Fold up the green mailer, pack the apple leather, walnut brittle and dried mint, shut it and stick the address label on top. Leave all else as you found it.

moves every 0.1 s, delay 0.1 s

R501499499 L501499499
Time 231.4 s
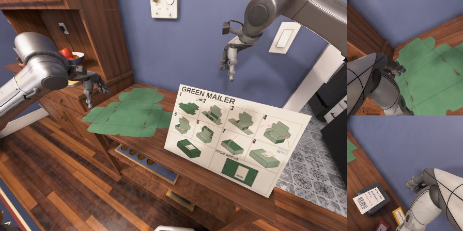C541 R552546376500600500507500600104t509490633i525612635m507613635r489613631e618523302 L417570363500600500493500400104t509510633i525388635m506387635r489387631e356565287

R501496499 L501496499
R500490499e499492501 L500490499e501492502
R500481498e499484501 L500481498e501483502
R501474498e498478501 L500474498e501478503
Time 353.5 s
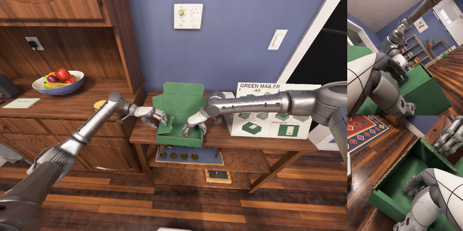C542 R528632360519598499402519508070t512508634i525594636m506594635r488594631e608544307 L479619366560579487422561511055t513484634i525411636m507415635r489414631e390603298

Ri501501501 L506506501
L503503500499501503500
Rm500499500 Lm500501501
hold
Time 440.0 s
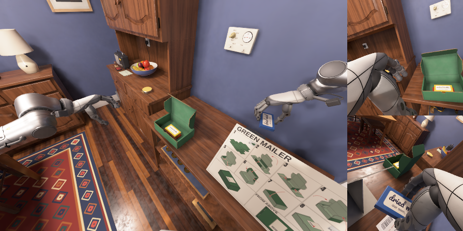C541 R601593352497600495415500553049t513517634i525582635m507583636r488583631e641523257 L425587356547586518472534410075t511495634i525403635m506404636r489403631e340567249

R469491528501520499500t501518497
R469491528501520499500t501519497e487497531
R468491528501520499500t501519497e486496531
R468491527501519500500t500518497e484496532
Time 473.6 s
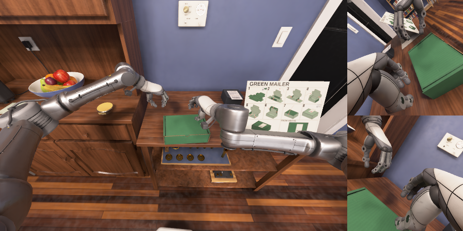C542 R523594365476586546470449581043t514521634i525579635m506582635r489579631e626573287 L477598383508599514402510486018t517463632i524431634m506428635r489426631e384563312

R515496507517491505500t500502500m500496500r500497500 Lt497513504i501493502m500497502
R515497507517491505500t500502500m500499500 Lm500498501
R515497507516492505500t501511498i499495499m500496499
R510500504510495504500t500501500i499500500m500499500 Li500499500
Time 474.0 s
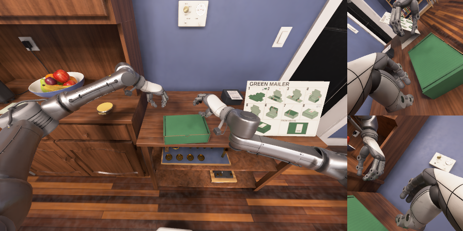C542 R529591369464571561466430562034t514525634i525575635m506575635r489576631e631584275 L477598383508599514402510486025t515469634i525428635m506428636r489427631e384563312

R504502501t500499500i500501500 Lt500501500
Rt499496501m500502500
Rm500501500
hold
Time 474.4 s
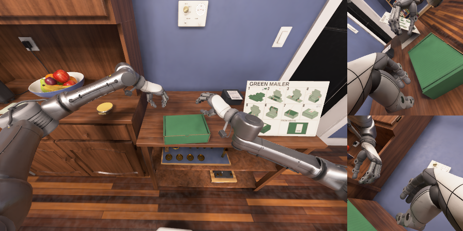C542 R531590370459564565466423554031t515527634i525574635m506574635r489575631e631591270 L477598383508599514402510486028t515471635i525427635m506427636r489427631e384563312

hold
hold
R499501499500499499500
R498502500500498498500
R496503500500496498500e491503511
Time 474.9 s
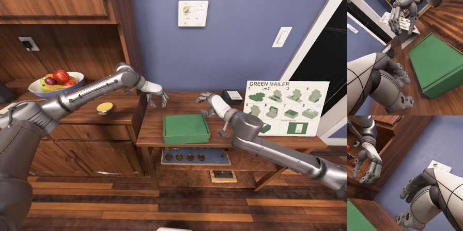C542 R531591370459565564465424554032t515526634i525575635m506575635r489575631e631591270 L477598383508599514402510486028t515471634i525427635m506427636r489427631e384563312

R495505501499494497500e490505512
R493505501499492497500e489505513 L500500498
R491503502500490497500e488505514
R490501502502488497500e488503515
